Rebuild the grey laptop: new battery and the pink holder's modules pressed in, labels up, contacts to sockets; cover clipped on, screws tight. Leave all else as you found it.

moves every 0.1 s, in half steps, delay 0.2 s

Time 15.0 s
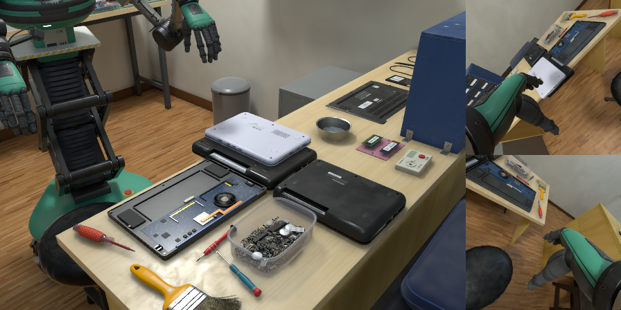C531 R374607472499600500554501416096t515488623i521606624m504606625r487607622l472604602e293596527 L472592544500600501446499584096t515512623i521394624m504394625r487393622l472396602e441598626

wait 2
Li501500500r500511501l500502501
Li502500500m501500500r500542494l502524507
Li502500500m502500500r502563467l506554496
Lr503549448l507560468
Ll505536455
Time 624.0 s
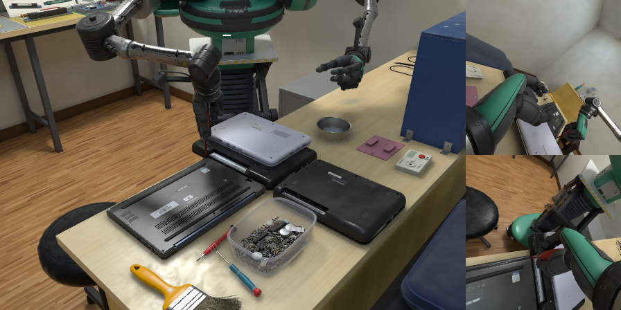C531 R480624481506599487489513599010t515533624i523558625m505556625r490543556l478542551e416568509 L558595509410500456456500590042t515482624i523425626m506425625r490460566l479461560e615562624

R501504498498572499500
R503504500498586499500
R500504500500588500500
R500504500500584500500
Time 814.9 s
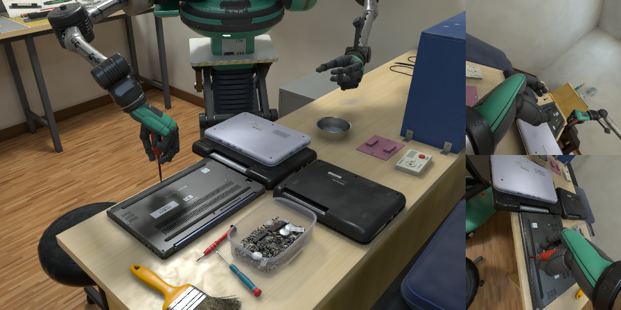C531 R454624454485599493599516504010t516533624i524559626m506556625r490543556l478542551e395565523 L558595509410500456456500590042t515482624i523425626m506425625r490460566l479461560e615562624

R499506502503568500500
R497506500502576501500
R497506500500580500500
R497506500501578498500
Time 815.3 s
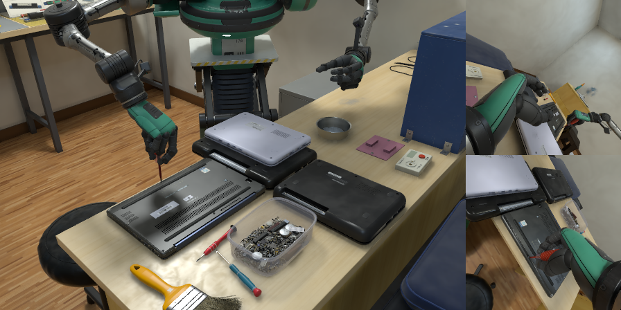C531 R454624454483599501591516462010t516533624i523559626m506556625r490543556l478542551e391564526 L558594509410500456456500590042t515482624i523425626m506425625r490460566l479461560e615562624

R499504502501566498500
R499504502502552501500
R500504500502532501500
hold
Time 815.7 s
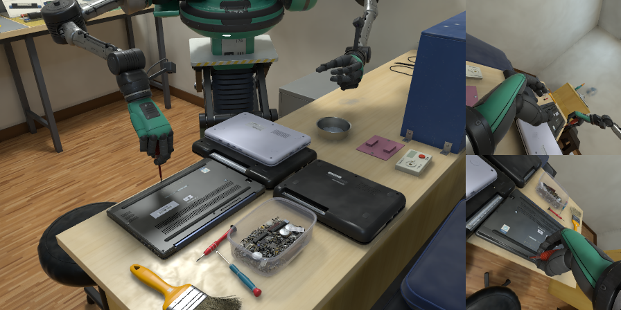C531 R454624454486599509561516423010t516533624i523559626m506556625r490543556l478542551e388563529 L558594509410500456456500590042t515482624i523425626m506425625r490460566l479461560e615562624

hold
R500504503500500500500
hold
hold
R500504500
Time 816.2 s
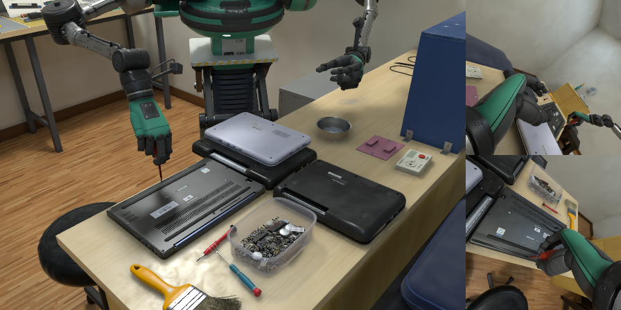C531 R454624454486599510554516417010t516533624i523559626m506556625r490543556l478542551e388563529 L558594509410500456456500590042t515482624i523425626m506425625r490460566l479461560e615562624

R501504498
hold
hold
R500502500
hold
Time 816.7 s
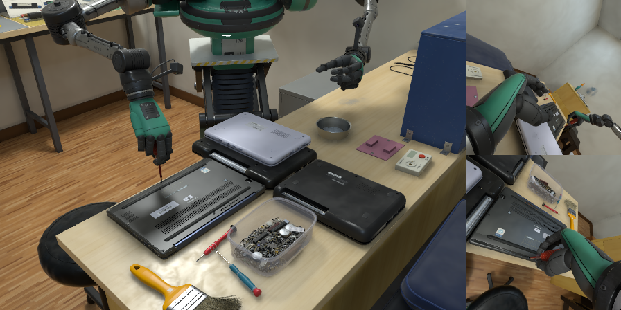C531 R454624454486599510554516417010t516532624i523558626m506556625r490543556l478542551e388563529 L558594509410500456456500590042t515482624i523425626m506425625r490460566l479461560e615562624

hold
R500500500
R500498500
hold
R501498498
R501500498
R501502498
R500502500
hold
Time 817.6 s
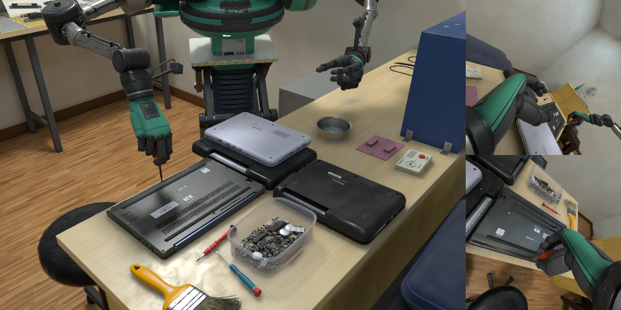C531 R454624453486599510554516417010t516533624i523559626m506556625r490543556l478542551e389563529 L558594508410500456456500590042t515482624i523425626m506425625r490460566l479461560e615562624

hold
hold
hold
R497500500
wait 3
R500502500500508500500
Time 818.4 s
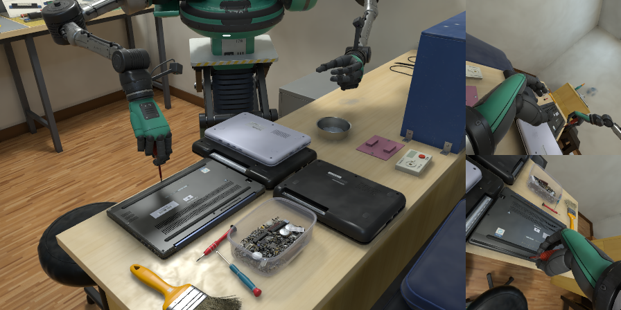C531 R454624453486599510554516417010t516533624i523559626m506556625r490543556l478542551e388563529 L558595508410500456456500590042t515482624i523425626m506425625r490460566l479461560e615562624

R500502500500520500500
R499504502500536500500
R499504502500548500500
R499504502502560501500
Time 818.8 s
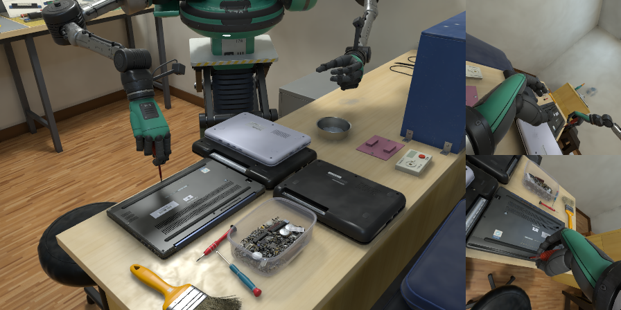C531 R454624453488599511545516412010t516533624i523558626m506556625r490543556l478542551e389564529 L558594509410500456456500590042t515482624i523425626m506425625r490460566l479461560e615562624

R497504500502572501500
R497504500500580500500
R497504503500582500500t501516495i499491497m500496498
R497504503502576501500
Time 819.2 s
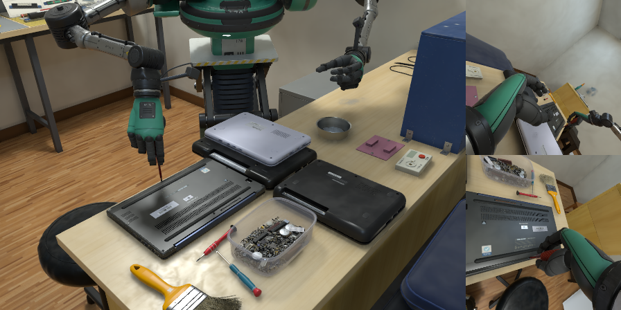C531 R453624454494599516501516401010t516533624i523558626m506556625r490543556l478542551e391565527 L558595509410500456456500590042t515482624i523425626m506425625r490460566l479461560e615562624

R499504502502562501500
R500504500500542500500
R502504501500520500500
hold
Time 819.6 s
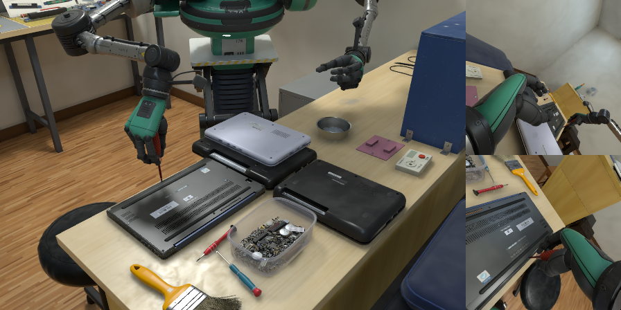C531 R453624454502599517454516412010t515533624i524558626m506556625r490543556l478542551e396569523 L558594509410500456456500590042t515482624i523425626m506425625r490460566l479461560e615562624

hold
R500496500
R500488500500492500500
R501488498500454500500
R503492500500412500500e462476528
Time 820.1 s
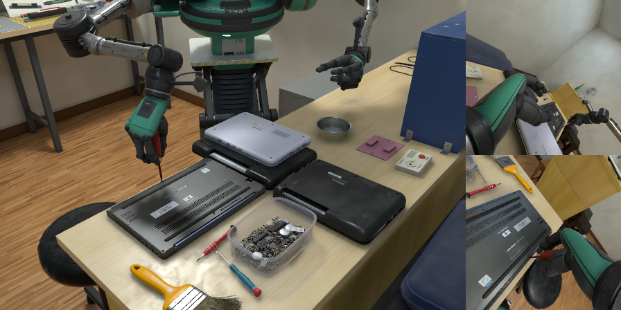C531 R453624454503599517450516415010t515533624i524558626m506556625r490543556l478542551e398570522 L558595509410500456456500590042t515482624i523425626m506425625r490460566l479461560e615562624

R504498501500390500500e458474533
R506498502498386499500
R504500501498388499500
R504498501500390497500
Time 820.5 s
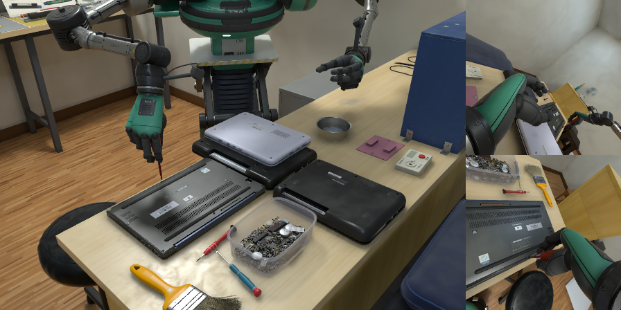C531 R454622454493598516499516401010t515533624i524558626m506556625r490543556l478542551e392566526 L558594509410500456456500590042t515482624i523425626m506425625r490460566l479461560e615562624

R503498503500392497500
R503496503500392497500
R503498503498390499500
R500498503500386497500e528504471
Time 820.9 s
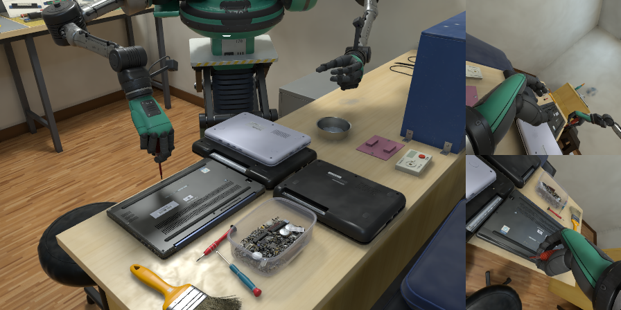C531 R454623454484598507570517431010t515533624i524558626m506556625r490543556l478542551e389564529 L558594508410500456456500590042t515482624i523425626m506425625r490460566l479461560e615562624

R500498503500386497500
R500496503500386497500
R501500506501386498500
R499500504500386500500
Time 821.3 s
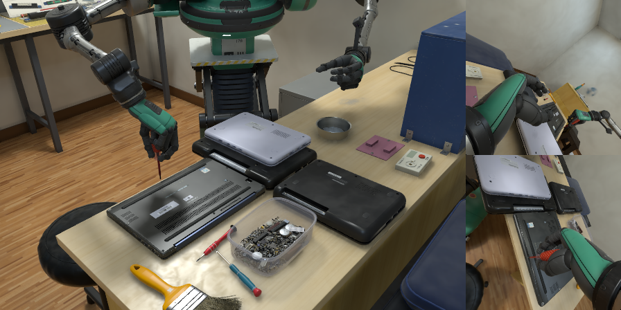C531 R454622454484599493599516504010t515533624i524558626m506556625r490543556l478542551e394565524 L558594508410500456456500590042t515482624i523425626m506425625r490460566l479461560e615562624

R499500502500386500500e563492453
R497500500500388500500
R497498500502422501500
Rt503516495
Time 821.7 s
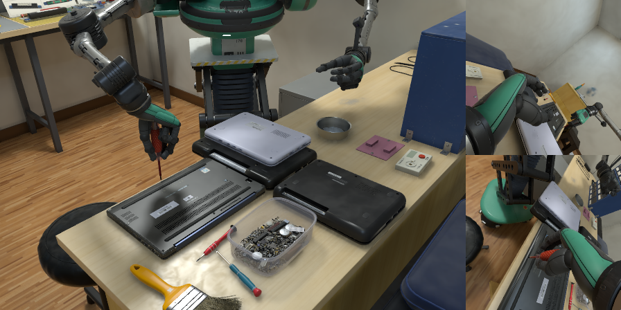C531 R455623455496599484564515575010t515533624i524558626m506556625r490543556l478542551e406566514 L558595508410500456456500590042t515482624i523425626m506425625r490460566l479461560e615562624

R499500502500494503500
hold
hold
R501502498
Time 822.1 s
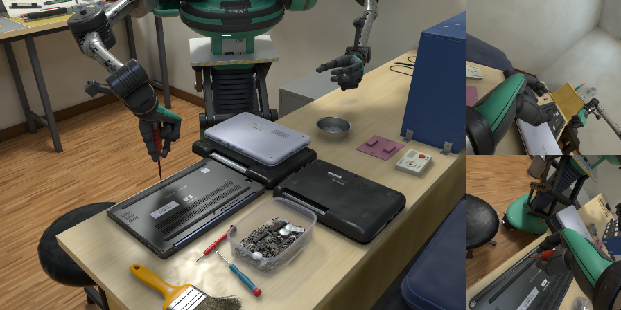C531 R454623455501599484535514593010t516533624i524558626m506556625r490543556l478542551e411565511 L558595508410500456456500590042t515482624i523425626m506425625r490460566l479461560e615562624

R500506497
R498506499
hold
hold
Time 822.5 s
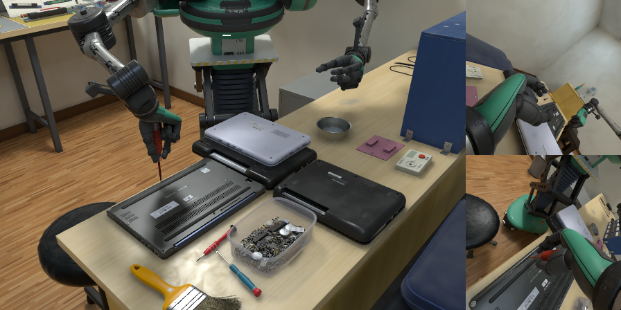C531 R454624455501599484535514593010t516533624i524558626m506556625r490543556l478542551e412565510 L558595508410500456456500590042t515482624i523425626m506425625r490460566l479461560e615562624

R501500498
hold
hold
hold
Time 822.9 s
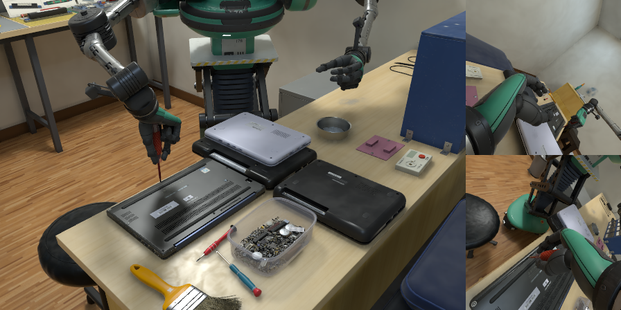C531 R454624455501599484535514593010t516533624i524558626m506556625r490543556l478542551e412565510 L558595508410500456456500590042t515482624i523425626m506425625r490460566l479461560e615562624

hold
R502500501
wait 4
R500498500
R503498500
hold
R502500501
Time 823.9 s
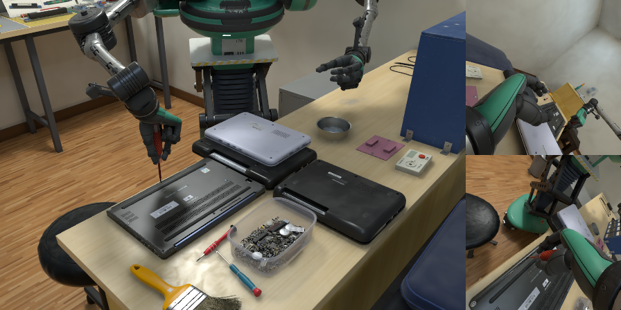C531 R455624455501599484535515593010t516533624i524558626m506556625r490543556l478542551e412565510 L558595508410500456456500590042t515482624i523425626m506425625r490460566l479461560e615562624

hold
R500502500
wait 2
R500502500500502500500
R500502500500512500500
R500502500500526500500
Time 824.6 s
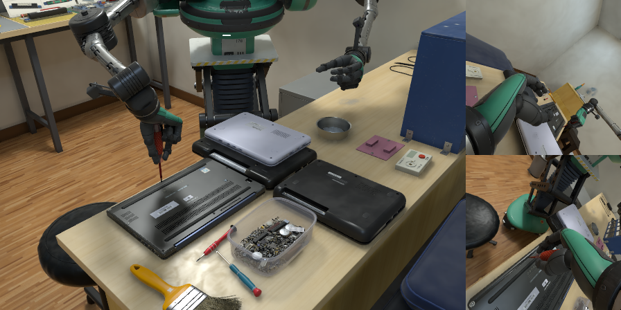C531 R455624455501599484535514593010t516533624i524558626m506556625r490543556l478542551e412566510 L558595509410500456456500590042t515482624i523425626m506425625r490460566l479461560e615562624

R500504500498542499500
R500504500498554499500
R498504499501568498500
R500504497501580498500
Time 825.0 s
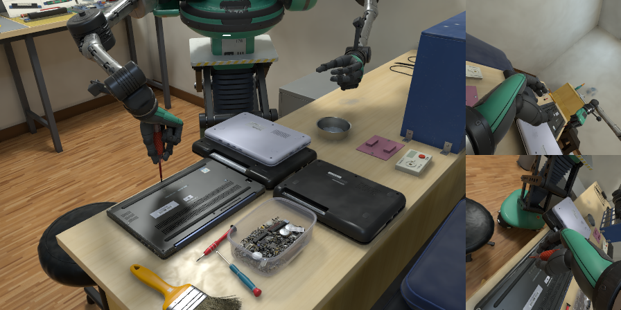C531 R455624455498599484550515585010t516533624i524558626m506556625r490543556l478542551e410566512 L558595509410500456456500590042t515482624i523425626m506425625r490460566l479461560e615562624

R498504499501584498500
R498504499501580498500
R497504500501568498500
R499504502500552500500
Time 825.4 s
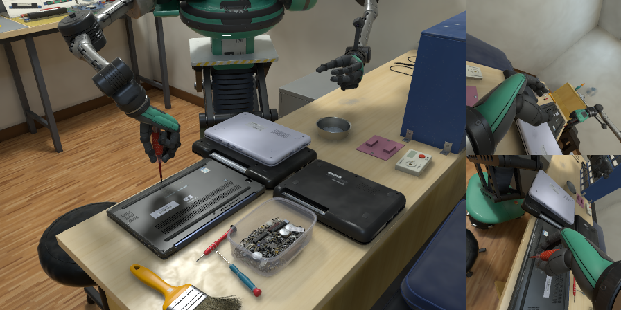C531 R455624454490599487587515547010t516533624i524558626m506556625r490543556l478542551e401568518 L558595509410500456456500590042t515482624i523425626m506425625r490460566l479461560e615562624

R499504502500530500500
hold
Rt502516495i498490496
hold
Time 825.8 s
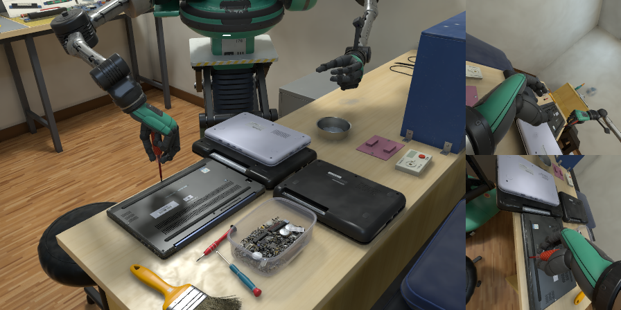C531 R455624454486599492598515511010t516533624i524558626m506556625r490543556l478542551e396568523 L558595509410500456456500590042t515482624i523425626m506425625r490460566l479461560e615562624

R499504502500502500500
R499506502500514500500
R498506499500528500500
R497504497502544501500
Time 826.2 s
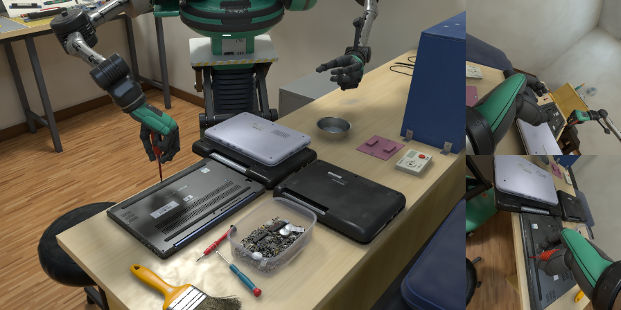C531 R455624454486599492599514509009t516532624i525558625m506556625r490543556l478542551e395568523 L558595509410500456456500590042t515482624i523425626m506425625r490460566l479461560e615562624

R497504497503556500500
R497506497500568500500
R497506500500576500500
R497504500500580500500
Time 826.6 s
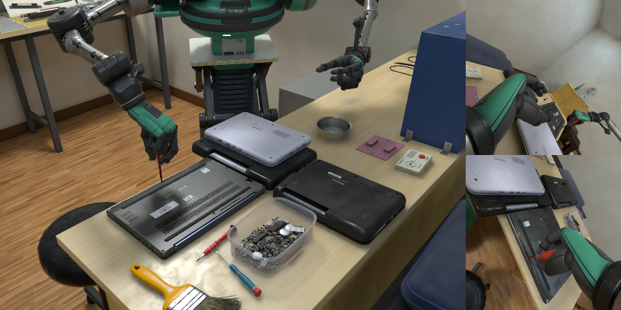C531 R454624454485599497596514475010t516533624i525558625m506556625r490543556l478542551e392568526 L558595509410500456456500590042t515482624i523425626m506425625r490460566l479461560e615562624

R497504500500578500500
R498506499500566500500
R498506499500552500500
R499506502502532501500
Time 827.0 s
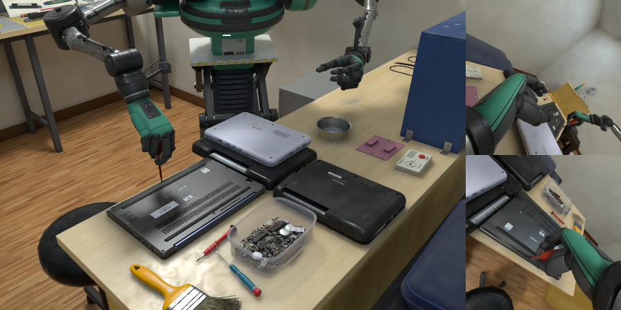C531 R454624454485599506568514429010t516532624i525558625m506556625r490543556l478542551e389567530 L558595509410500456456500590042t515482624i523425626m506425625r490460566l479461560e615562624

hold
hold
R500506500500500500500
hold
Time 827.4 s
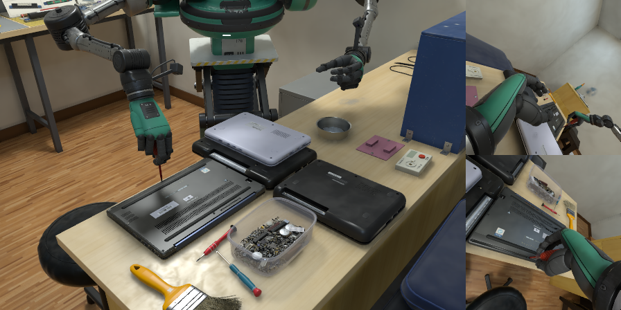C531 R454624454486599508554514417009t516532624i525558625m506556625r490543556l478542551e389568531 L558594509410500456456500590042t515482624i523425626m506425625r490460566l479461560e615562624

R499506502500502500500
R499504502500514500500
R497506500502528501500
R497506500502542501500
R496506502500554500500
R496506502500566500500
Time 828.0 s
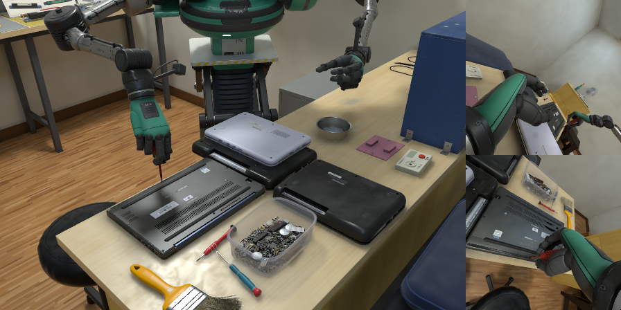C531 R454624454487599510545514412009t516532624i525558625m506556625r490543556l478542551e389568530 L558594509410500456456500590042t515482624i523425626m506425625r490460566l479461560e615562624

R497504500502576501500
R497506500502582501500
R497506503500580500500
R497504503500570500500
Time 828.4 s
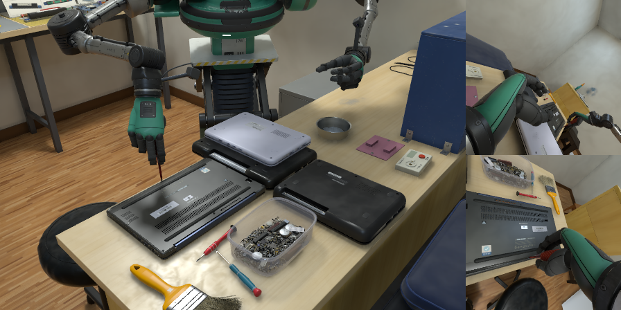C531 R454624454493599514502514401009t516532624i525558625m506556625r490543556l478542551e392571528 L558594509410500456456500590042t515482624i523425626m506425625r490460566l479461560e615562624

R499504502502554501500
R500506500502530501500
R500504500502512501500
hold
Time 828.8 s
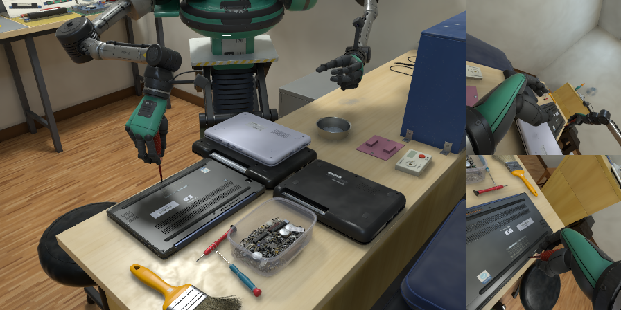C531 R453624454501599516454514412009t516532624i525558625m506556625r490543556l478542551e398575524 L558594509410500456456500590042t515482624i523425626m506425625r490460566l479461560e615562624

hold
R500496500
R500490500500492500500
R501490498500454500500
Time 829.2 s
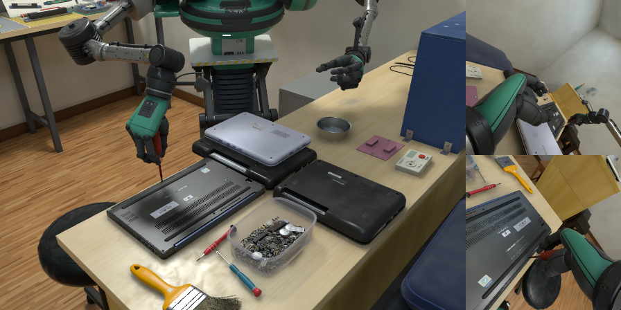C531 R453624454502599516450515415009t516532624i525558625m506556625r490543556l478542551e399575523 L558594509410500456456500590042t515482624i523425626m506425625r490460566l479461560e615562624

R503494500500412500500
R502498501500390500500e451470535
R503498503500386500500
R502498501500386500500
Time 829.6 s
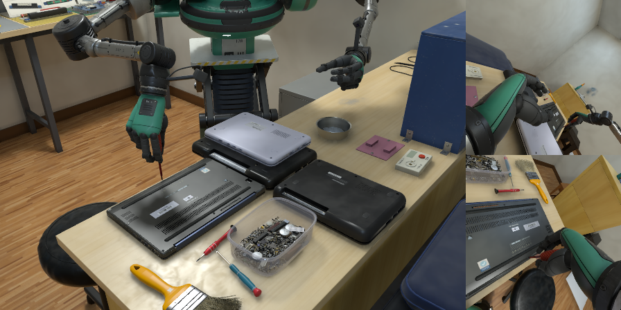C531 R454623454495599516489515402010t516532624i525558625m506556625r490543556l478542551e395573526 L558594508410500456456500590042t515482624i523425626m506425625r490460566l479461560e615562624

R503500500501386498500
R503498500500386497500t503516495m500497499
R502498501500386497500
R502498501500386497500
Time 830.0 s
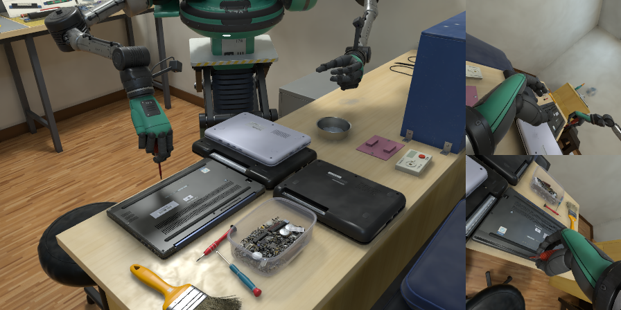C531 R454623454484598508565517426010t516532624i525558625m506556625r490543556l478542551e389568530 L558594509410500456456500590042t515482624i523425626m506425625r490460566l479461560e615562624

R503498503500384497500
R503498503500384500500e544502456
R500498503500386500500
R499498502502386501500
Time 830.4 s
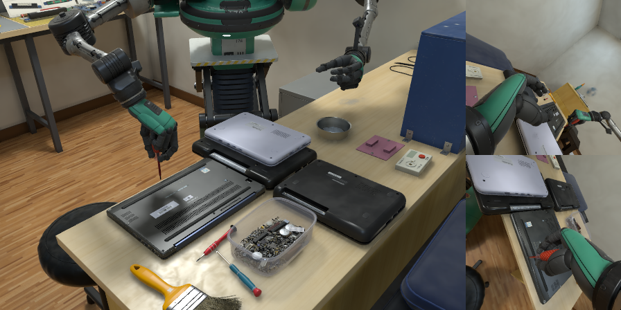C531 R454623454484599494599516498010t516533624i525558625m507556625r490543556l478542551e393569526 L558594508410500456456500590042t515482624i523425626m506425625r490460566l479461560e615562624

R499502504502386501500
R499502504502386501500
R497500503502394501500e557484461
R497498500502432501500
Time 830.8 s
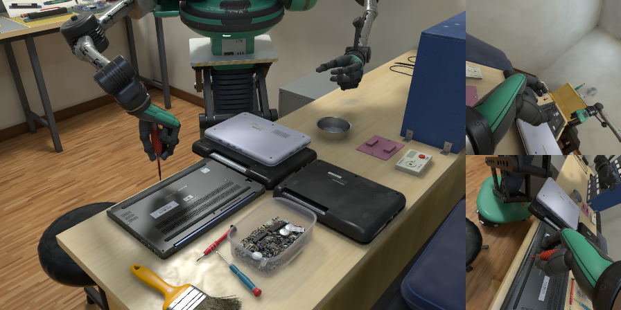C531 R455623455494599484568516571010t516533624i525558625m507556625r490543556l478542551e404569516 L558594508410500456456500590042t515482624i523425626m506425625r490460566l479461560e615562624

R498498499500474503500
hold
hold
R502504501
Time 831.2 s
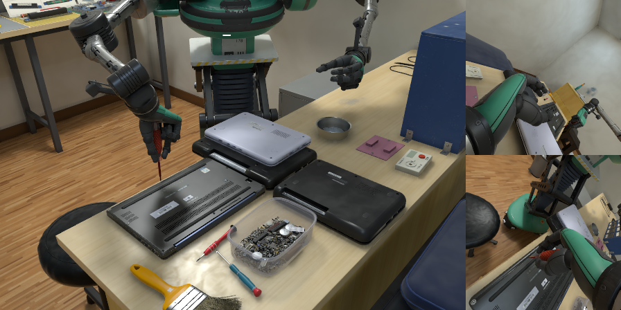C531 R455623455501599483534516593010t516533624i525558625m507556625r490543556l478542551e412567511 L558595508410500456456500590042t515482624i523425626m506425625r490460566l479461560e615562624

R502508501
R502506501
hold
hold
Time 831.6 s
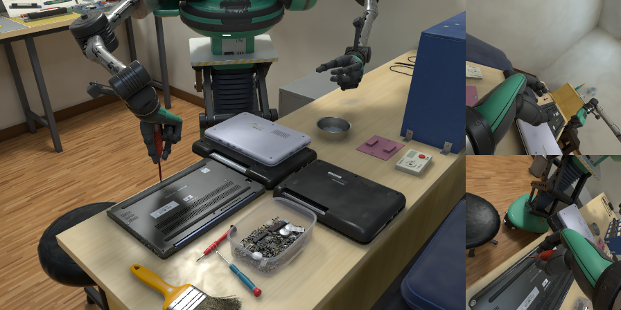C531 R455624455500599483534516593010t516533624i525558625m507556625r490543556l478542551e412568511 L558595508410500456456500590042t515482624i523425626m506425625r490460566l479461560e615562624

hold
R500502503
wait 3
R500502500500508500500
R501502498500520500500
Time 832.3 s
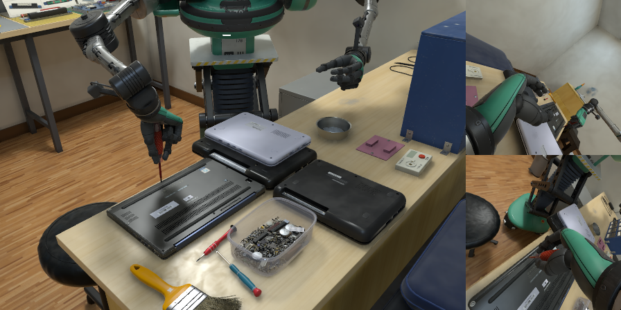C531 R455624455500599483534516593010t516532624i525558625m507556625r490543556l478542551e412568511 L558595509410500456456500590042t515482624i523425626m506425625r490460566l479461560e615562624

R501502498501534498500
R501504498501546498500
R501504498500560500500
R501504498500576500500
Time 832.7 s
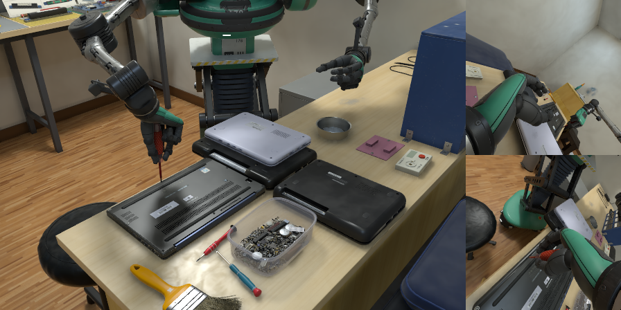C531 R455624455498599483547516587010t516532624i525558625m507556625r490543556l478542551e411568512 L558595509410500456456500590042t515482624i523425626m506425625r490460566l479461560e615562624

R500504497500584500500
R498502499498582499500
R498502499500574497500
R498504499501560498500
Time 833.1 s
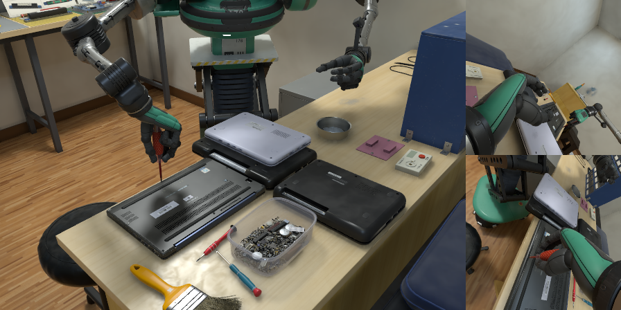C531 R455624454489599486583516553010t516532624i525558625m507556625r490543556l478542551e404571517 L558595509410500456456500590042t515482624i523425626m506425625r490460566l479461560e615562624

R498504499501542498500
R499504502500520500500
hold
hold
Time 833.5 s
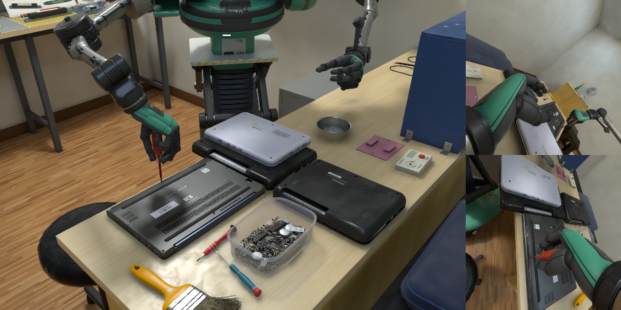C531 R455624454485599492598516513010t516532624i525558625m506556625r490543556l478542551e397571523 L558594509410500456456500590042t515482624i523425626m506425625r490460566l479461560e615562624

hold
R498504499500508500500
R498504499500520500500
R500504497500536500500
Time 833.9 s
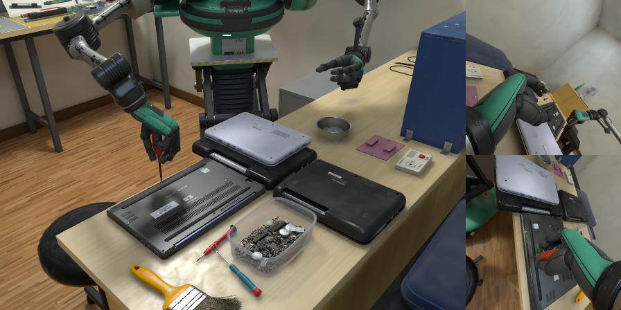C531 R455624454485599492598516510010t516532624i525558625m506556625r490543556l478542551e397571524 L558595509410500456456500590042t515482624i523425626m506425625r490460566l479461560e615562624

R498504496500550500500
R498504496500562500500
R498504496500574500500
R497504497500580500500
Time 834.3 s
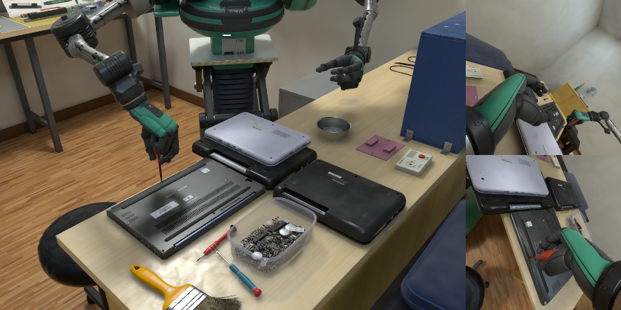C531 R455624454483598497597516482009t517533624i525558625m507556625r490543556l478542551e394571526 L558594509410500456456500590042t515482624i523425626m506425625r490460566l479461560e615562624

R497504497500580500500
R497504497500572500500
R498504499498562499500
R498504499498542499500
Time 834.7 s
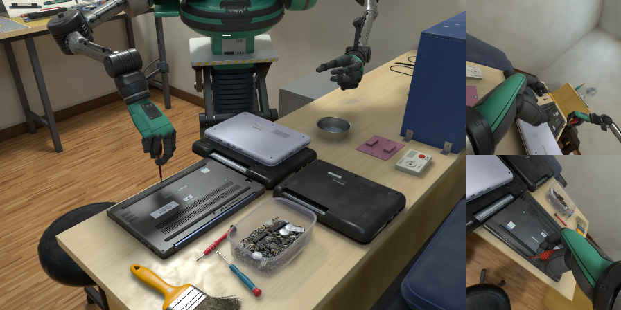C531 R454624454484598506573516433009t516532624i525558625m507556625r490543556l478542551e390570530 L558594509410500456456500590042t515482624i523425626m506425625r490460566l479461560e615562624

R498504499500520500500
hold
hold
R500504500500502500500
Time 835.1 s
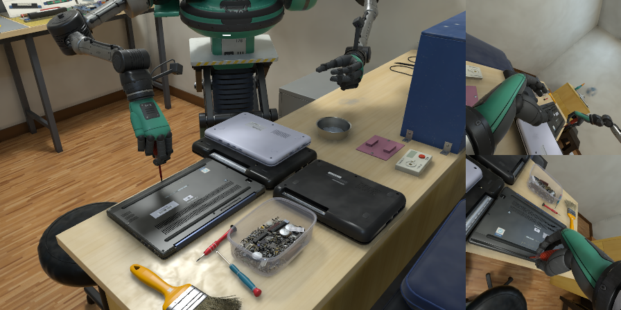C531 R454624454486599510554516417009t517532624i525558625m507556625r490543556l478542551e390571531 L558594509410500456456500590042t515482624i523425626m506425625r490460566l479461560e615562624

R500504500500514500500
R500504500500528500500
R498504499500542500500
R498504499500554500500
